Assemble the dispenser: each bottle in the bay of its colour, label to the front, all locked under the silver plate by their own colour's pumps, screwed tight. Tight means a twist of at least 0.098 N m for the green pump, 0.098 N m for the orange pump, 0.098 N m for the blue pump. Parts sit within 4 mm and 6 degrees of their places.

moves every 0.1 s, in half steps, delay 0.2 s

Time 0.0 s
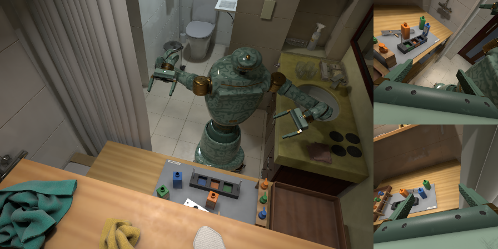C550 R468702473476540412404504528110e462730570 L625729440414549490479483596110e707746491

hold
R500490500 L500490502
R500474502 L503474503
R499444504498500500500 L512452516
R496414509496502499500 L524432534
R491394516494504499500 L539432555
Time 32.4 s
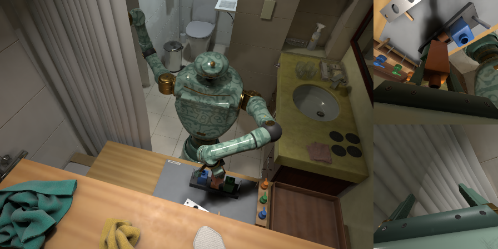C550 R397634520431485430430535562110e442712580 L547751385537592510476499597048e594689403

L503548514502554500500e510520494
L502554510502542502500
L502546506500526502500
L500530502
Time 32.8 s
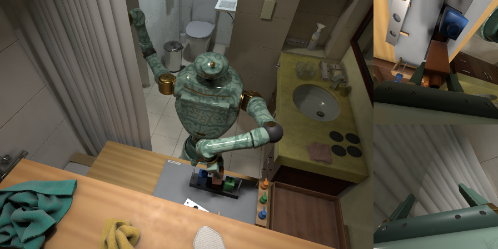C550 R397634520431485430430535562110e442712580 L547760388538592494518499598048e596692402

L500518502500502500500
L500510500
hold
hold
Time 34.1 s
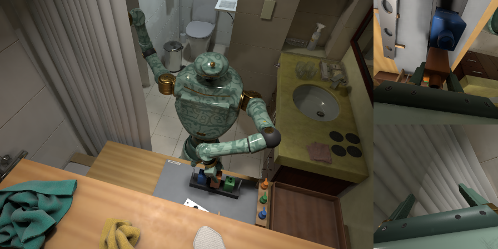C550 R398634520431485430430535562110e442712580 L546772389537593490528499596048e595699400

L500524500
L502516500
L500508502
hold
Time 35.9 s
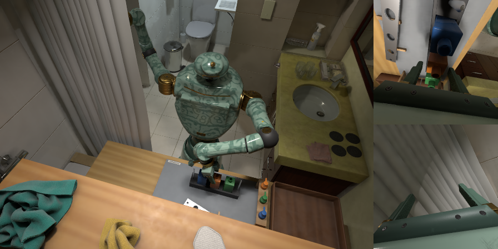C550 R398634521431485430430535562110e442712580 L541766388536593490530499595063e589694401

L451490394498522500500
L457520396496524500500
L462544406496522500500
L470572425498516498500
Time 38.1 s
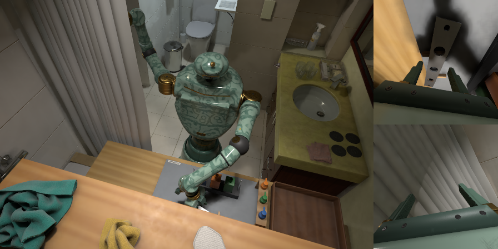C550 R398634520431485430430535562110e442712580 L527793353533592479554500584063e565719402

L504510498
L502506498
hold
hold
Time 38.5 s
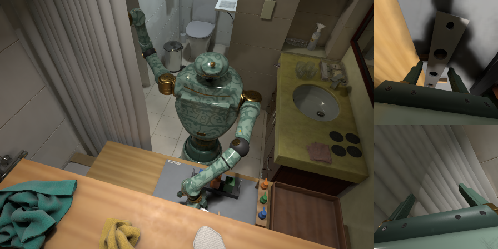C550 R398634520431485430430535562110e442712580 L528797352532592479553500585063e566721402

L502498500498500500471
hold
L500500500500500500500
hold
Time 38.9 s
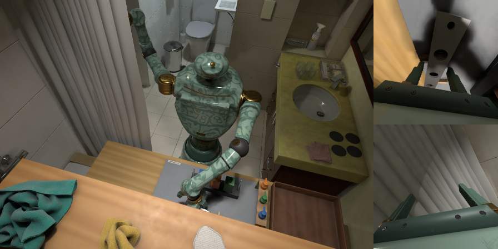C550 R397634520431485430430535562110e442712580 L529797352532592479553501584041e566721402

hold
hold
L500484502
L502466502e510486494
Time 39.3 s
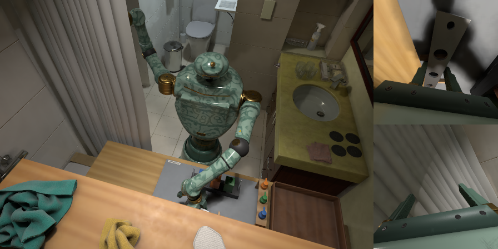C550 R398634520431485430430535562110e442712580 L528797351532592479553501585041e566721402

L502434502e516462493
L502410506
L504390510500498498500
L505384518500494498500
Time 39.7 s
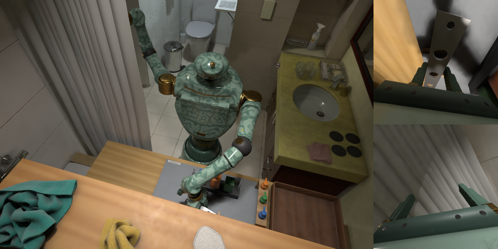C550 R398634520431485430430535562110e442712580 L529785352532592479554501584041e569713401

L510384532500492500500
L514390547500490500500
L521410573500484498500
L526436593500480498500
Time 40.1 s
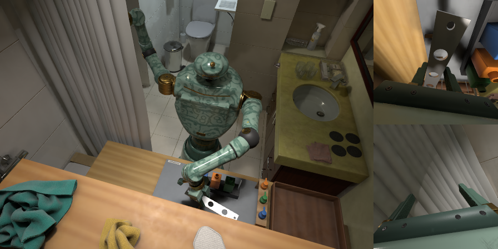C550 R397634520431485430430535562110e442712580 L531760360533592480548501588041e575697402

L531468607502478498500
L533492611502476500500e548484500
L529510601500478500500e542506494
L524520583500482498500e528514493
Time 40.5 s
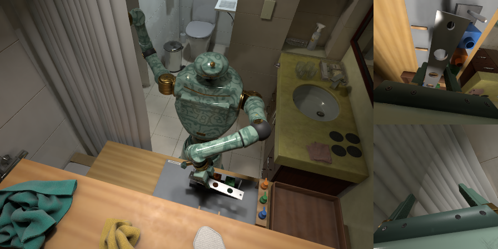C550 R397634520431485430430535562110e442712580 L536755381535592486534502594041e585688403

L515522553502488498500e512516493
L507518528e506512496
L503514512e502506498
L500508504500498500500
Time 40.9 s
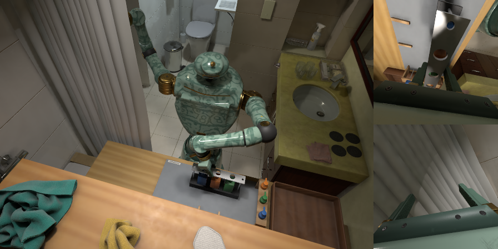C550 R397634521431485430430535562110e442712580 L539759391537592489527501596041e589691402

L500502502
hold
hold
hold
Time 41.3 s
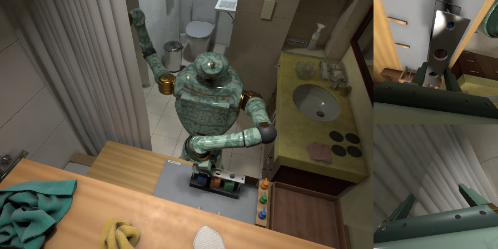C550 R398634520431485430430535562110e442712580 L539760391537592489527501596041e589692402

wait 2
L498502500
L498506500
L498508500
L498508500
L500508500
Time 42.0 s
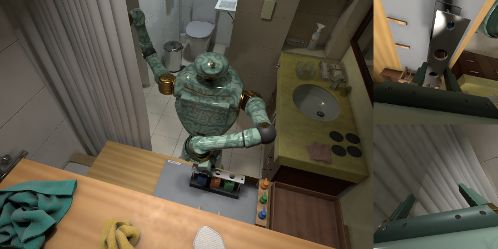C550 R397634520431485430430535562110e442712580 L539761391537592489527501596041e588693401

L500508502
L500512502
L500516502
L500518500
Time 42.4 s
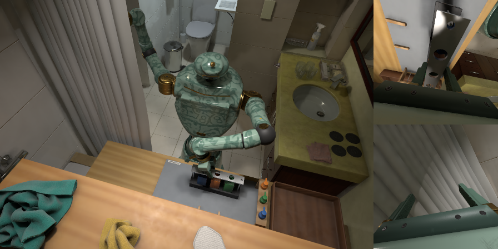C550 R397634520431485430430535562110e442712580 L538763391537592489527501596041e588694401

L500518500
L500518500498500500500
L500518502
L502514502
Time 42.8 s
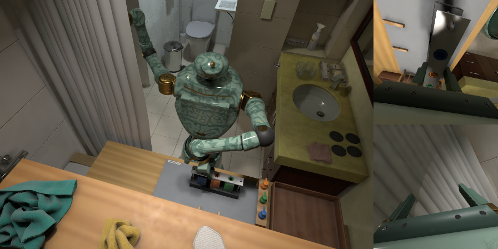C550 R397634520431485430430535562110e442712580 L538768391537592489527501596041e587697400

L502508500
hold
L500500500
hold
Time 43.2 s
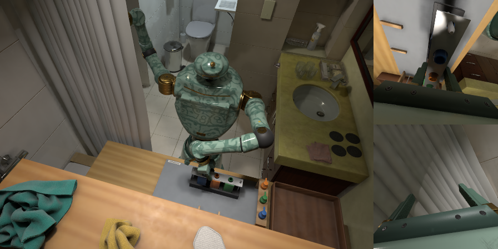C550 R397634521431485430430535562110e442712580 L539770391536592488527502596041e588698400

hold
L500500500500500500516
hold
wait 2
L498492502
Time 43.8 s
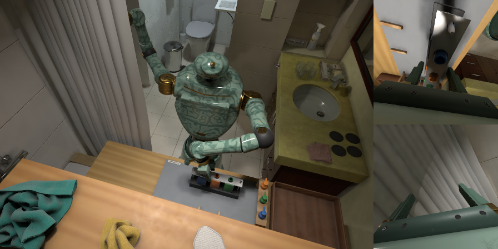C550 R397634520431485430430535562110e442712580 L538770391536593489527501596057e588698400

L494480502
L496460502496492502500
L506438502492476506500
L530434499487456513500
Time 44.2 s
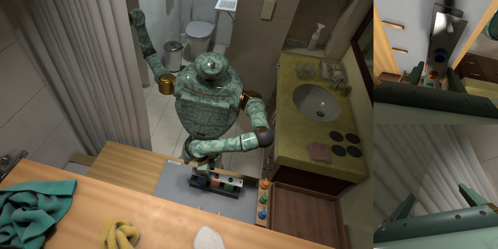C550 R397634520431485430430535562110e442712580 L538766391536593488525502597057e587696401

L560446493483436519500
L581462486479422521500
L593476482481416521500
L595486482483416521500e615530521
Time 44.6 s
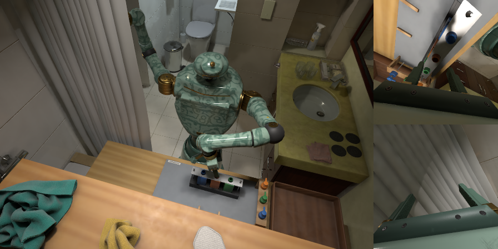C550 R397634520431485430430535562110e442712580 L548755390529595491482515597057e603692402

L595494482485418519500
L597498481487418519495
L597500481489418517500
L595502481491418516500
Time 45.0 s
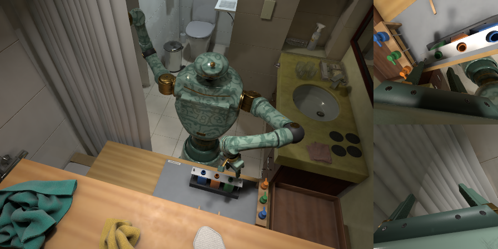C550 R397634520431485430430535562110e442712580 L568753386518598494429517568053e627698409

L593504482493420516500
L591506482497422514500
L591508482499422514500
L585514484499426512500
